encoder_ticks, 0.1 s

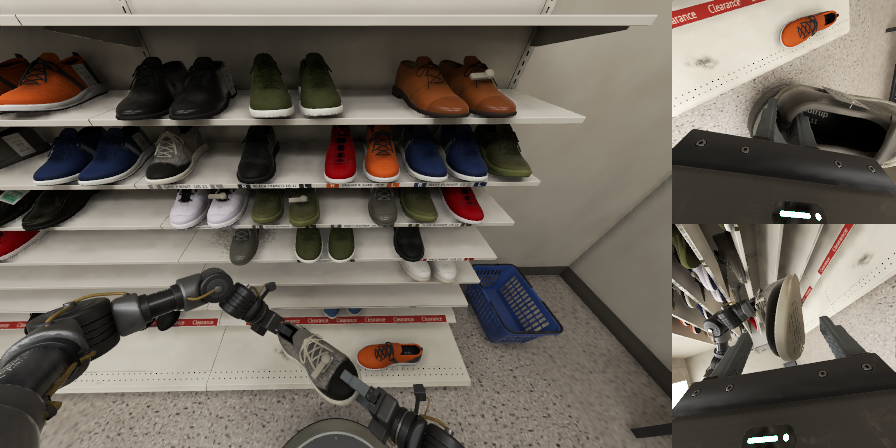R joints -5 39 -75 123 24 -17 -85, 274 -40 713, 59 73 -34, -18 -30 -94, 92. L joints 48 39 -79 92 -54 -10 -83, 442 164 632, -2 -48 -88, -52 -74 42, 19. Torso joints 672. Base. Head 0 42. Camera 134 0 1374, 74 0 -67, 0 -100 0
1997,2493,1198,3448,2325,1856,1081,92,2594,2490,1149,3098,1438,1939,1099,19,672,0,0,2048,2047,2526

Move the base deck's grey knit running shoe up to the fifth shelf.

2020,2455,1202,3412,2309,1843,1095,91,2594,2491,1151,3095,1437,1950,1098,0,672,0,0,2048,2048,2526
